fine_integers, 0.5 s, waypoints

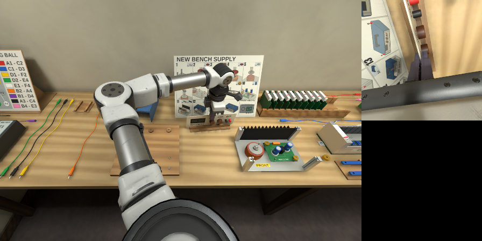R 748 -144 80, 5 1 -100, -99 -10 -5, 2. Base. Head 0 48. Camera 249 0 609, 67 0 -74, 0 -100 0
74847,-14367,8030,-23011,20793,-494,165,0,0,0,-9,8391

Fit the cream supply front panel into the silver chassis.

73243,-15938,14470,-22929,20959,-478,0,8,38,1,-28,8318
